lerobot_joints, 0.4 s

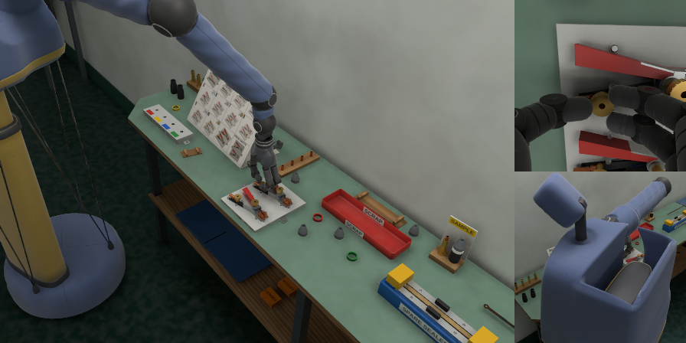R joints 62 98 -113 85 -39 7 -167, 282 -937 38, 1 0 -100, -38 -92 -1, 14, tips 0 -19 160, 15 17 162, -15 17 161. Torso joints 911. Base. Camera -875 -1595 1163, 67 40 -63, 52 -85 2
{"j1.pos": 62.3, "j2.pos": 97.7, "j3.pos": -113.3, "j4.pos": 85.3, "j5.pos": -39.0, "j6.pos": 7.1, "j7.pos": -167.2, "grip.pos": 9, "thumb_x.pos": 0.0, "thumb_y.pos": -19.0, "thumb_z.pos": 159.5, "index_x.pos": 15.2, "index_y.pos": 17.0, "index_z.pos": 161.5, "middle_x.pos": -15.2, "middle_y.pos": 17.4, "middle_z.pos": 160.9, "t1.pos": 910.7, "forward.pos": 0.0, "left.pos": 0.0, "turn_left.pos": 0.0}

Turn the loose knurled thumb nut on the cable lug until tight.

{"j1.pos": 62.2, "j2.pos": 97.6, "j3.pos": -113.3, "j4.pos": 85.1, "j5.pos": -39.0, "j6.pos": 7.3, "j7.pos": -167.6, "grip.pos": 0, "thumb_x.pos": 0.0, "thumb_y.pos": -15.0, "thumb_z.pos": 156.5, "index_x.pos": 15.2, "index_y.pos": 11.6, "index_z.pos": 158.2, "middle_x.pos": -15.2, "middle_y.pos": 13.1, "middle_z.pos": 158.1, "t1.pos": 910.6, "forward.pos": 0.0, "left.pos": 0.0, "turn_left.pos": 0.0}
